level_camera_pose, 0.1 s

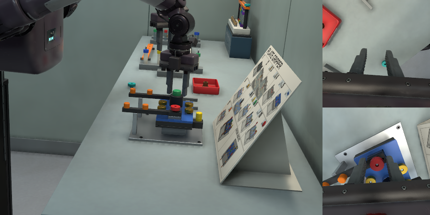R 76 423 1445, 1 100 0, 91 -1 -42, 39. L 35 343 1728, 0 100 0, -83 0 -56, 36. Base. Camera 525, 2 32 95, 100 -6 0
R519606611501600500591499458039 L509586682500600500417500444036 B500500500

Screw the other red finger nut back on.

R519603611501600500591499458036
